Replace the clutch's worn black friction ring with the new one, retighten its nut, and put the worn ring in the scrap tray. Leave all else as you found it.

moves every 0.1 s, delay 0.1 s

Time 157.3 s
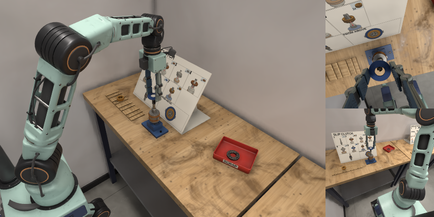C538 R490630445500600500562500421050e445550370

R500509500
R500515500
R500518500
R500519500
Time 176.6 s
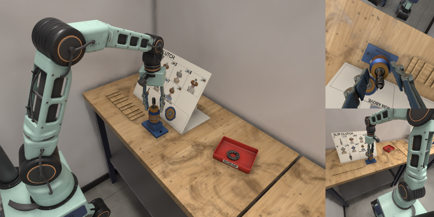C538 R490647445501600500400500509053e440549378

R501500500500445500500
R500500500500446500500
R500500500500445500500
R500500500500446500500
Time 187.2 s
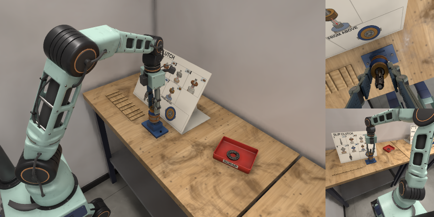C538 R490648445500600500553500415038e449552371

R500500500500555501500
R500500501500555500500
R500500500500554500500
R500500500500555500500
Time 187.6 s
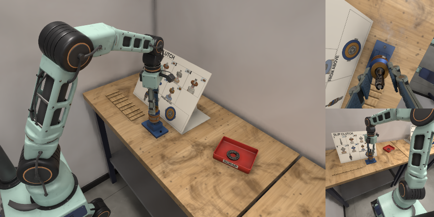C538 R490648445500600500465500406038e445551374

R500500500500555500500
R500500500500556500500
R500500500500554500500
R500500500500555500500
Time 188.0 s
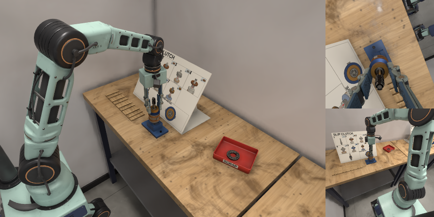C538 R490648445500600500407500463038e441550377

R500499500500555500500
R500499500500556500500
R500499500500554500500
R500499500500554500500
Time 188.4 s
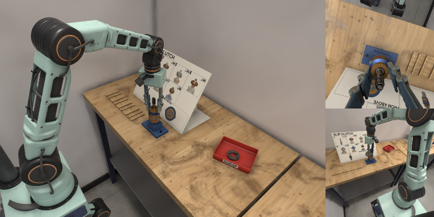C538 R490648445500600500410500543038e439549379

R500499500500555500500
R500499501500555500500
R500499500500556500500
R500499500500555500500
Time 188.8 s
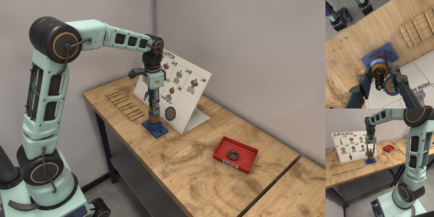C538 R490648445500600500471500596038e436549381

R501499500500554500500
R501499500500556500500
R501499500500554500500
R500499500500554500500
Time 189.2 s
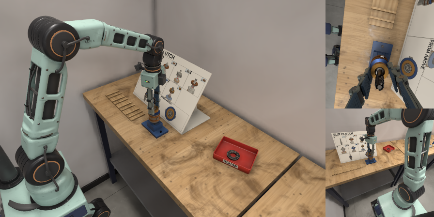C538 R490648445500600500550500586038e435549383

R500499500500555500500
R500500500500555500500
R500500500500556500500
R501499500500556500500e498499501
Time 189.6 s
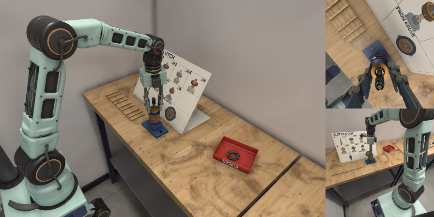C538 R490648445500600500598501522038e433549385

R501500500500554500500
R500500500500550500500
R500500500500533499500
hold
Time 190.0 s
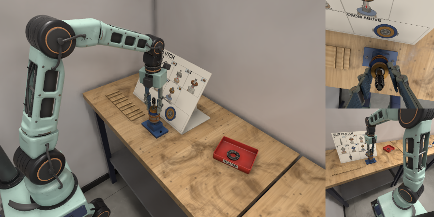C538 R490648445500600500586500448038e432549386

hold
R501499500500500500500
hold
R501499500500500500515
R500499500500500500514
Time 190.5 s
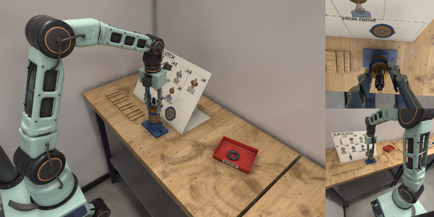C538 R490648445500600500584500445038e431549386

R500499500
hold
R500501500500496500500
R500501500500477500500
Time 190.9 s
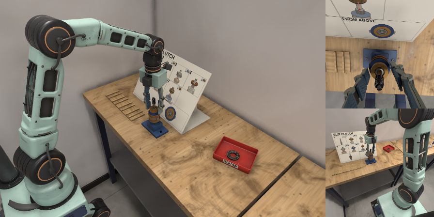C538 R490648445500600500584500445052e431549386

R500500500500457500500
R500500500500447500500
R500500500500446500500
R500500500500444500500
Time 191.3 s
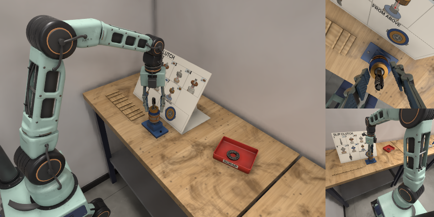C538 R490648445500600500600500506052e432549385

R500500500500445500500
R500500500500446500500
R499500500500445500500
R500500500500445500500
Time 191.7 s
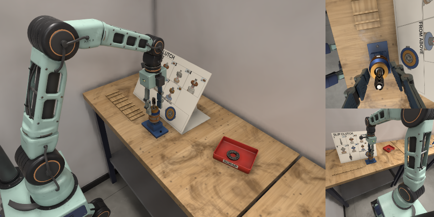C538 R490648445500600500563500577052e434549384

R500500500500445500500
R500500500500444500500
R500500500500445500500
R500500500500446500500
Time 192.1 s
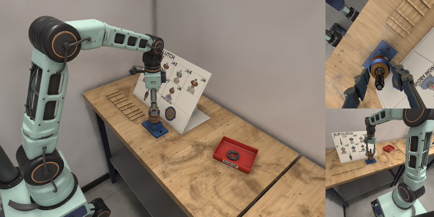C538 R490648445500600500496500600052e436549382

R500500500500446500500
R500500500500445500500
R500500500500445500500
R500500500500445500500
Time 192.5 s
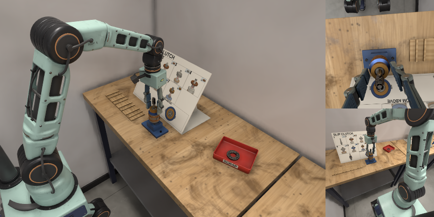C538 R490648445500600500417500556052e438549380

R500500499499446500500e509502494
R501500500499444500500
R501500500500445500500
R500500500500445500500
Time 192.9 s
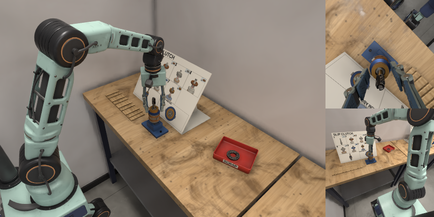C538 R490648445500600500403500477052e441550378

R499500500500446500500
R500500500500446500500
R500500500500445500500
R500500500500445500500
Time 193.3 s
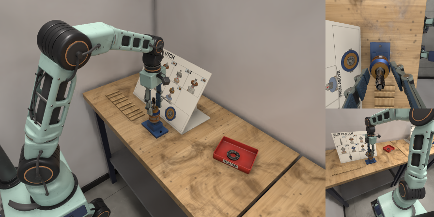C538 R490648445500600500450500414052e444550376

R500500500500444500500
R499500500500445500500
R500500500500446500500
R500500500500446500500
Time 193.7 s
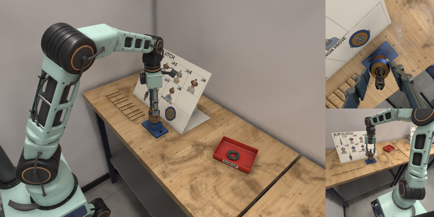C538 R490648445500600500531500405052e447551373

R500500500500450500500
R500500500500468500500
R500500500500489500500
R500500500500498500500
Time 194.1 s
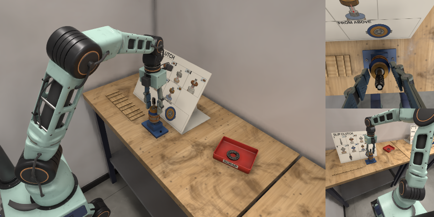C538 R490648445500600500578500438052e450553370

R500500500500500500469
hold
hold
hold
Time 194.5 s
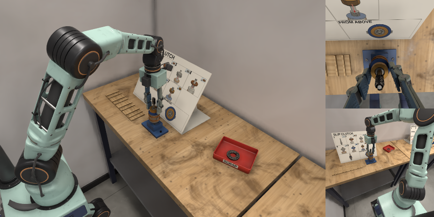C538 R490648445500600500578500438040e450553370

hold
hold
hold
hold
R500500500500523500500
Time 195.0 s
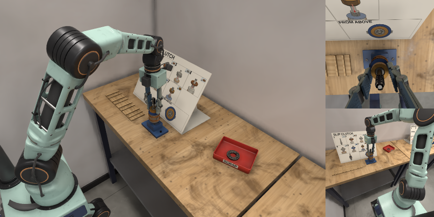C538 R490648445500600500578500438038e450553370

R500500500500546500500
R500500500500554500500
R500500500500554500500
R500500500500555500500
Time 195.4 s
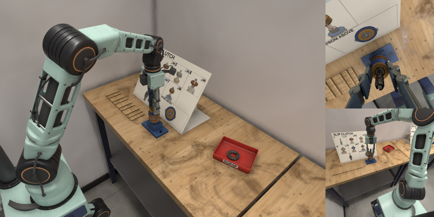C538 R490648445500600500535500406038e447551373

R500500500500555500500
R501500500500555500500
R501500500500554500500
R501500500500554500500
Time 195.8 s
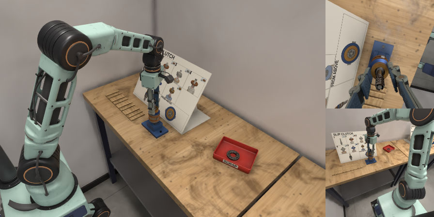C538 R490648445500600500455500411038e444550376

R501500501500555500500
R501500501500555500500
R501500500500556500500
R501500500500555500500
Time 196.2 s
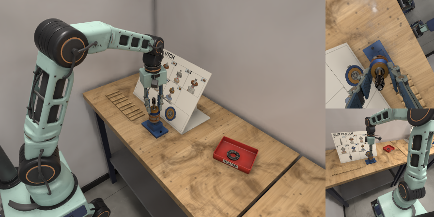C538 R490648445500600500404500472038e441550378

R501500501500554500500
R501500501500555500500
R501500501500554500500
R501500501500555500500
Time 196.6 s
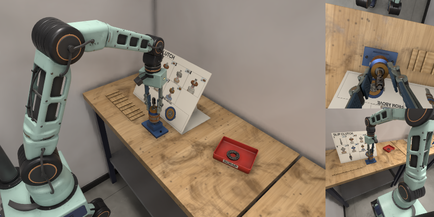C538 R490648445500600500414500551038e438549380

R501500501500556500500
R501500501500555499500e498500502
R501500501500554499500
R501500500500555500500
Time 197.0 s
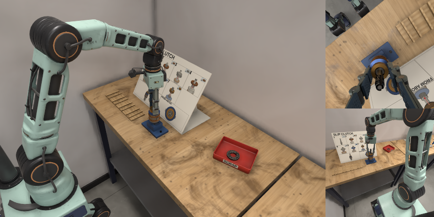C538 R490648445500600500470500595038e437549382

R501500500500556500500
R501500500500555499500
R501500500500556499500
R501500500500555500500
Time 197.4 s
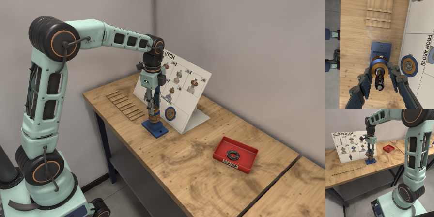C538 R490648445500600500558500581038e435549383

R501500500500555500500
R501500500500555499500
R501500500500555499500
R501500500500556500500
